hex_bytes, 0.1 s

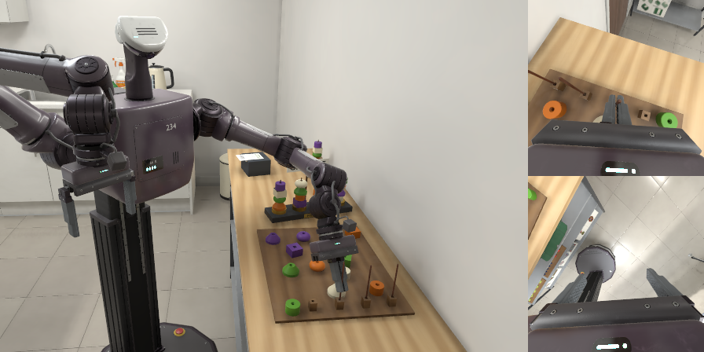R -301 385 683, 0 100 0, -62 0 -78, 110. L 216 628 805, 21 82 -54, -93 0 -37, 3. Base. Camera 702, 1 38 92, 100 -3 0

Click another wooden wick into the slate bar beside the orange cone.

80080080080080080000084A7FF779800800800FFF800800800
